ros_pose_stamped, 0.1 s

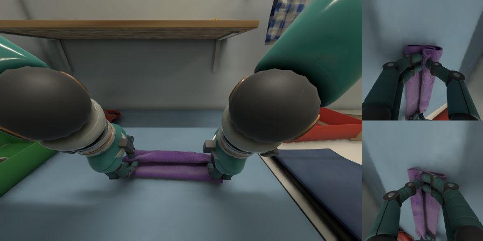R 426 -90 35, 48 -1 -88, -88 3 -48, 0, tips 0 -11 147, 12 6 147, -12 6 147. L 430 136 38, 49 0 -87, 87 0 49, 3, tips 0 13 145, 12 -9 146, -12 -6 147. Base. Head 0 29. Camera 199 0 288, 88 0 -48, 0 -100 0
right_pose: {position: {x: 0.4262, y: -0.0897, z: 0.0353}, orientation: {x: -0.673, y: 0.697, z: -0.175, w: 0.175}}
right_gripper: {position: 0.0000}
right_thumb: {thumb_x: 0.0000, thumb_y: -0.0111, thumb_z: 0.1470}
right_index: {index_x: 0.0115, index_y: 0.0057, index_z: 0.1475}
right_middle: {middle_x: -0.0115, middle_y: 0.0062, middle_z: 0.1471}
left_pose: {position: {x: 0.4302, y: 0.1357, z: 0.0381}, orientation: {x: 0.684, y: 0.685, z: 0.178, w: 0.180}}
left_gripper: {position: 0.0029}
left_thumb: {thumb_x: 0.0000, thumb_y: 0.0125, thumb_z: 0.1450}
left_index: {index_x: 0.0115, index_y: -0.0091, index_z: 0.1461}
left_middle: {middle_x: -0.0115, middle_y: -0.0059, middle_z: 0.1470}
base: {forward: 0.0000, left: 0.0000, turn_left: 0.000}
head: {pan: -0.001, tilt: 0.501}

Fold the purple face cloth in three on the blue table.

right_pose: {position: {x: 0.4270, y: -0.0897, z: 0.0372}, orientation: {x: -0.674, y: 0.699, z: -0.169, w: 0.169}}
right_thumb: {thumb_x: 0.0000, thumb_y: -0.0009, thumb_z: 0.1429}
right_index: {index_x: 0.0115, index_y: -0.0010, index_z: 0.1446}
right_middle: {middle_x: -0.0115, middle_y: 0.0006, middle_z: 0.1449}
left_pose: {position: {x: 0.4310, y: 0.1357, z: 0.0390}, orientation: {x: 0.685, y: 0.686, z: 0.172, w: 0.174}}
left_gripper: {position: 0.0000}
left_thumb: {thumb_x: 0.0000, thumb_y: 0.0062, thumb_z: 0.1425}
left_index: {index_x: 0.0115, index_y: -0.0043, index_z: 0.1443}
left_middle: {middle_x: -0.0115, middle_y: -0.0003, middle_z: 0.1439}
base: {forward: -0.0001, left: 0.0001, turn_left: 0.000}
head: {pan: 0.000, tilt: 0.502}
